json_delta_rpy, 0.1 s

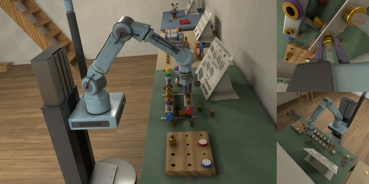R 580 -106 960, -1 1 -100, 67 74 0, 26. Base. Camera 538 -1337 1591, -15 89 -44, 99 11 -11

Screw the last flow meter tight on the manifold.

{"arm": {"position": {"x": -0.9, "y": 3.0, "z": -1.0}, "rotation": {"roll": 0.0, "pitch": 0.0, "yaw": -11.0}, "grip": 0.01}}
